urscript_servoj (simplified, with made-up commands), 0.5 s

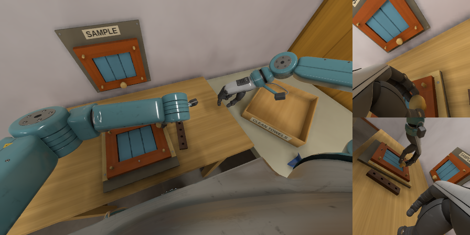R joints 67 87 -78 109 124 -47 -64, 391 -338 987, 6 13 -99, 41 90 14, 13, tips 15 27 125, 15 67 126, 6 43 74. L joints 76 -4 -92 96 40 -114 125, 408 -50 958, 0 -1 -100, -86 -51 0, 23, tips 15 -28 124, 24 -66 125, 6 -66 125. Torso joints 358. Base. Camera 120 -24 1402, 54 -19 -82, -33 -94 0
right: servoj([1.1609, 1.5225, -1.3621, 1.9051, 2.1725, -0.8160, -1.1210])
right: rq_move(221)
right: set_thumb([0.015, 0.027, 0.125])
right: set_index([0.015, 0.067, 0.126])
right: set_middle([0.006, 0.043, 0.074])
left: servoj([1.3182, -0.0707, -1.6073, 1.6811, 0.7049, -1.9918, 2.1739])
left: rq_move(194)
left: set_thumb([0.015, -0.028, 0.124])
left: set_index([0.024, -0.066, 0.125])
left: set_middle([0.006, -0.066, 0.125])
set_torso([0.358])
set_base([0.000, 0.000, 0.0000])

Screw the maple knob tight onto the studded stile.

right: servoj([1.1586, 1.5203, -1.3642, 1.9027, 2.1724, -0.8136, -1.1233])
right: rq_move(220)
right: set_middle([0.006, 0.043, 0.073])
left: servoj([1.4895, -0.0473, -1.7832, 1.8115, 1.1013, -2.0079, 2.7318])
left: rq_move(234)
left: set_thumb([0.016, -0.040, 0.121])
left: set_index([0.023, -0.059, 0.123])
left: set_middle([0.006, -0.060, 0.123])
set_torso([0.359])
set_base([0.000, 0.000, -0.0001])
